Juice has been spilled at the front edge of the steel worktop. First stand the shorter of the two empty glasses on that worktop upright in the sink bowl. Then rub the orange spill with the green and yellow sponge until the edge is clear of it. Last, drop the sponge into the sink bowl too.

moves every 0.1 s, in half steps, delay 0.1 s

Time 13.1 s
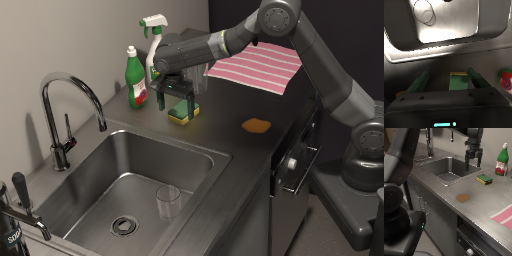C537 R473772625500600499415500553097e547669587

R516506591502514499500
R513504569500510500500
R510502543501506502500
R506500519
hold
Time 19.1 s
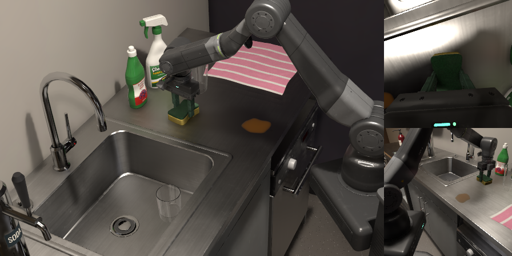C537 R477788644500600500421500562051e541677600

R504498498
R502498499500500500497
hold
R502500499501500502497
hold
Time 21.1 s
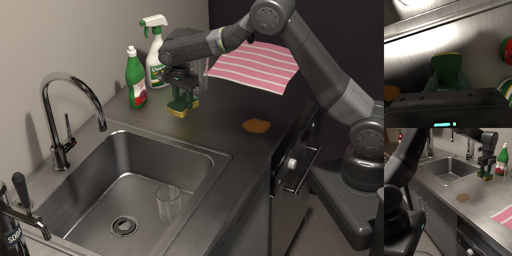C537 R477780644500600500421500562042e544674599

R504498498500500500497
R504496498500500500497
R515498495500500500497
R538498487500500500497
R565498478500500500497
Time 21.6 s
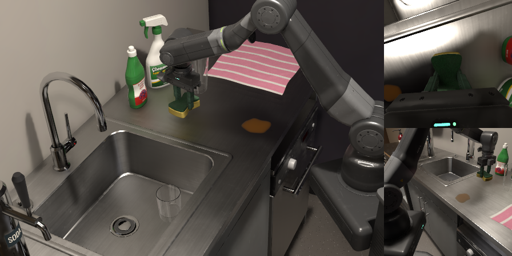C537 R479780644500600500421500562041e544674599

R589498469500500500497
R605498465500500500497
R608498463500500500497
R606500464500500500497
R606500464500500500497
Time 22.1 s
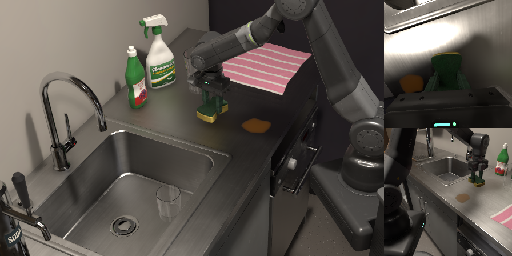C537 R504780636500600500421500562040e559662594

R607498466499500498497
R607498466499500498497
R605500465500500500497
R606500464500500500497
R599508467499500498497
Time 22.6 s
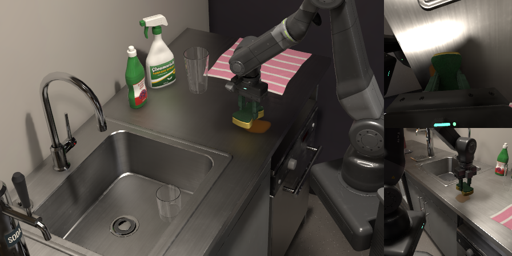C537 R533780626499600500421499562039e577652587

R586522473499500498497
R560536482499500498497
R526542495500500500497
R489534514500500500497
R456516535500500500497
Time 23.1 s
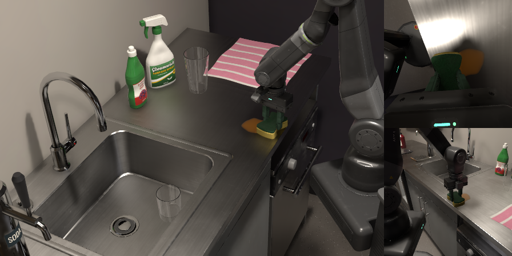C537 R548788622500600500421500562038e583650586

R438504552
R426504561502500499497
R430504555502500499497
R441502546501500502497
R469502518
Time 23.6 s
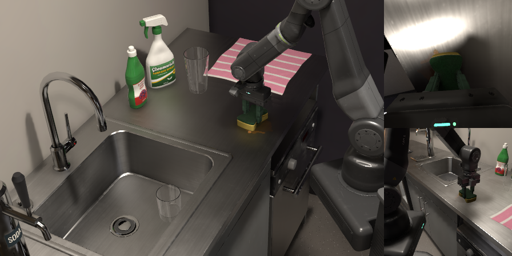C537 R532789634501600500421501562038e571656594

R505502482501500502497
R535500450
R551502432500500500497
R555502427500500500497
R554502430498500501497
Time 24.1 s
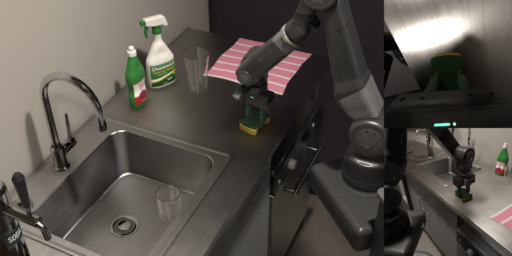C537 R537789626500600501421500562038e573654590

R535502452497500499497
R503502483499500498497
R471502517499500498497
R444502542498500501497
R430502555498500501497
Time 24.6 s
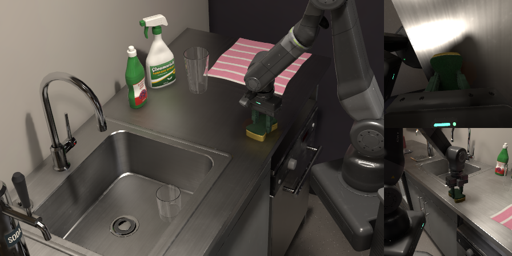C537 R538789621500600500421500562038e576652586

R426502559
R426496559501500502497
R429484558
R440474548503500501497
R455468537502500499497
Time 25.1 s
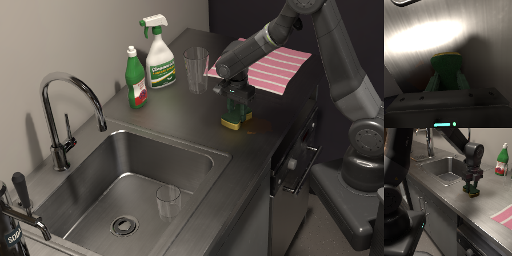C537 R519787636500600500421500562038e566658594

R473474523500500500497
R491488510501500502497
R501496502501500502497
R502498499500500500497
R501498497500500500497
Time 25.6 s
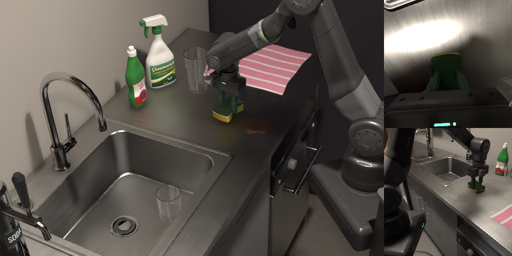C537 R514783640500600500421500562037e564659596

R496494491500500500497
R491486480501500502497
R479478461501500502497
R467472440500500500497
R458472425500500500497
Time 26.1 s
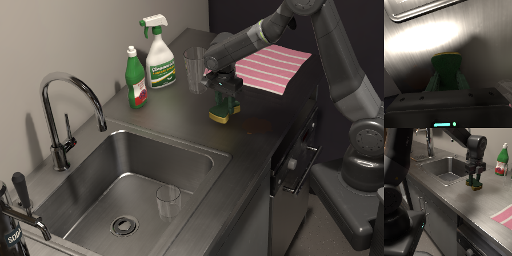C537 R510780634500600500421500562037e565658593

R452478416500500500497
R449488413498500501497
R449494413498500501497
R449498413500500500497
R448498412500500500497
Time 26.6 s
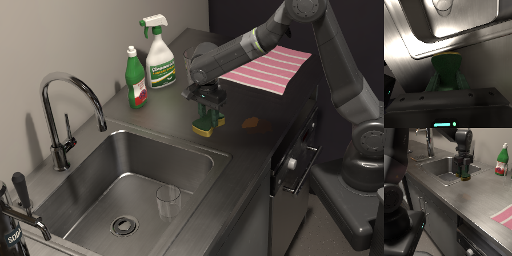C537 R497776611500600500421500562037e562658582

R448500412498500501497
R449498413498500501497
R449500413498500501497
R448498412498500501497
R448498412500500500497
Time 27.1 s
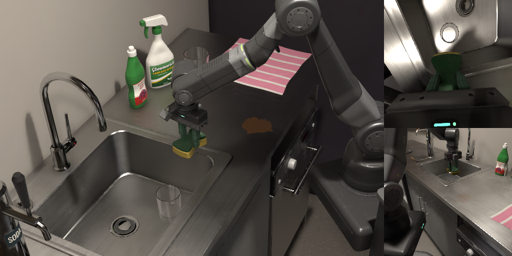C537 R482776587500600500421500562036e555661572

R449498413500500500497
R449500413499500503497
R449500413499500503497
R449506413498500501497
R450516417500500500497
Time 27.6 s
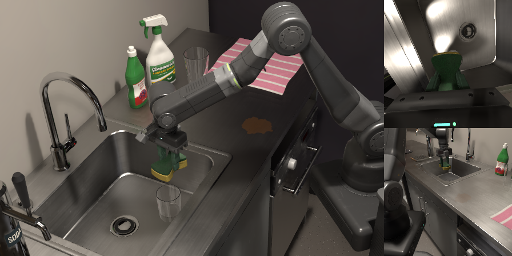C537 R468776563500600500421500562036e547667561

R455530424500500500497
R461544432498500501497
R467560445498500501497
R476574460498500501497
R484580474499500503497
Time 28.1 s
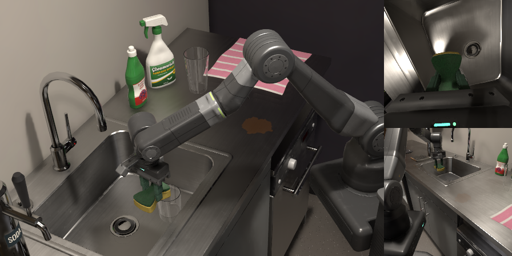C537 R457788544501600500421500562036e536679550

R492580486499500503497
R498568495500500500497
R500548500500500500497
R503526501500500500497
R503510501498500501497
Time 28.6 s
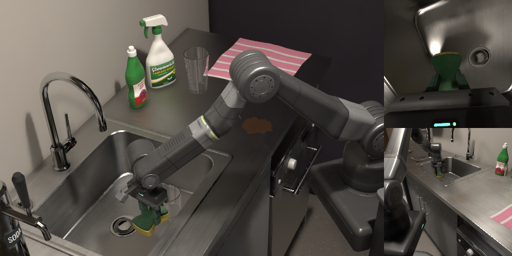C537 R455806541500600500422500562036e528690546

R501500502499500503497
R502498504501500502497
R503498501500500500497
R502498499500500500497
R501498502500500500497
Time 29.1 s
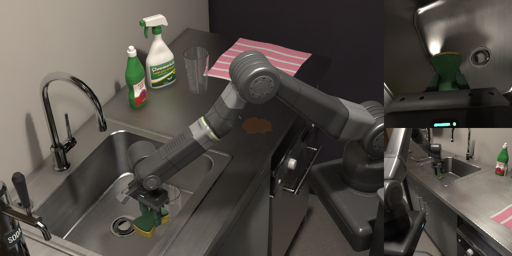C537 R455807541500600500422500562036e528690546

R501498502500500500497
R501498502500500500497
R501498502500500500497
R501498502500500500497
R501500502500500500497
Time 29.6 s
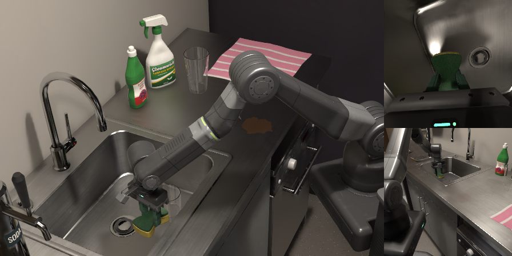C537 R455807541500600500422500562036e528690546

R503500501500500500540
R503498501500500500540
R503498501500500500540
R501498502500500500540
R501498502500500500540
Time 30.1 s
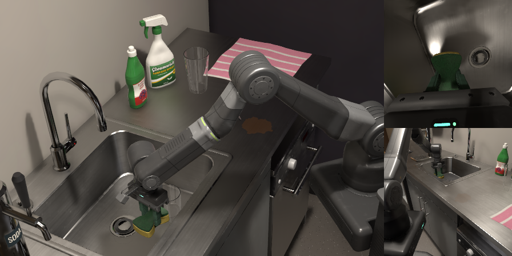C537 R455807541500600500422500562036e528690546

R501498502500500500535
hold
hold
R503496501
R503482501
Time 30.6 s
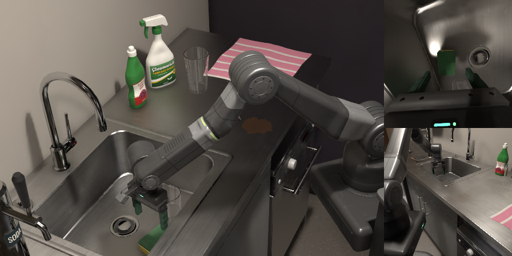C537 R455807541500600500422500562088e528690546

R503464501
R501438502
R501418502500500500522
R503402501
R506400499
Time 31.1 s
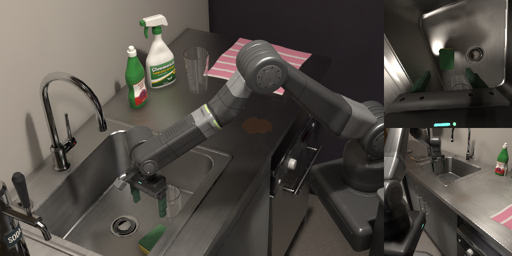C537 R455792542500600500422500562088e532684547

R517400499
R532406499
R554418498
R571432497
R582452497
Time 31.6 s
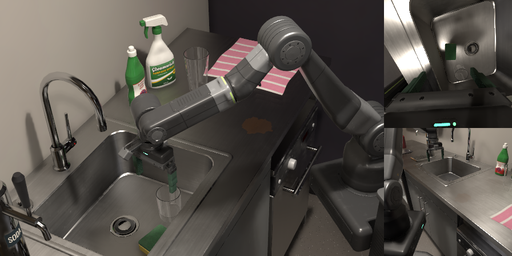C537 R463767541500600500422500562110e545670550

R580468498
R561482499
R539490498
R520498500
hold
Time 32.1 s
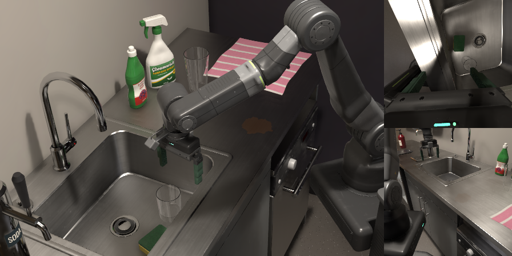C537 R479761540500600500422500562110e561660552

hold
R501498502
hold
hold
hold
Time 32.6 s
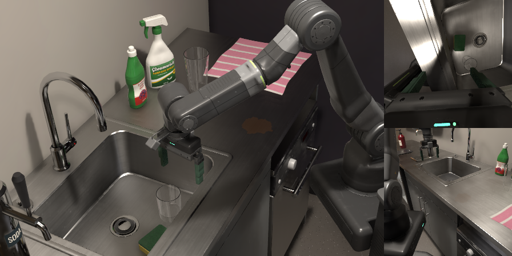C537 R479761540500600500422500562110e561659552

R502500504
hold
hold
hold
hold
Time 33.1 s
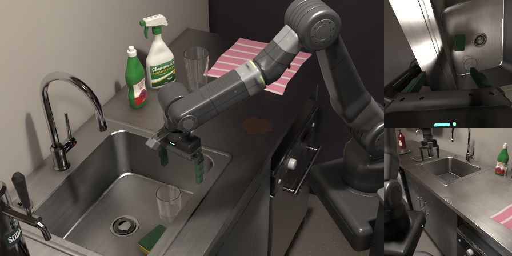C537 R479761541500600500422500562110e561659552

hold
hold
hold
hold
hold
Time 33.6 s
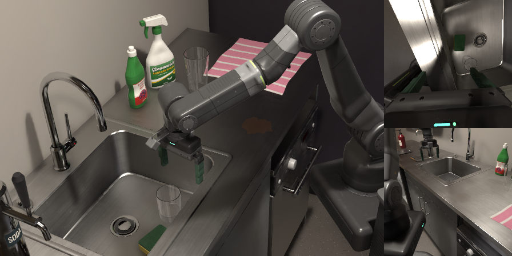C537 R479761540500600500422500562110e561659552

hold
hold
hold
hold
hold
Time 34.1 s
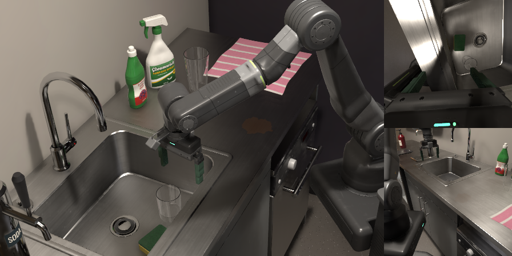C537 R479761540500600500422500562110e561659552

hold
hold
hold
hold
hold
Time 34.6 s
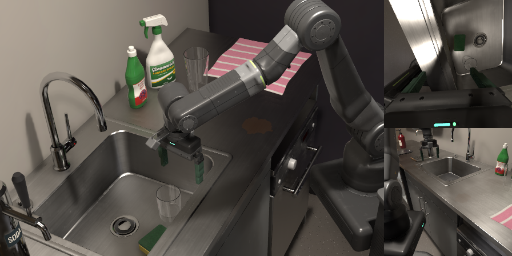C537 R479761540500600500422500562110e561659552

done
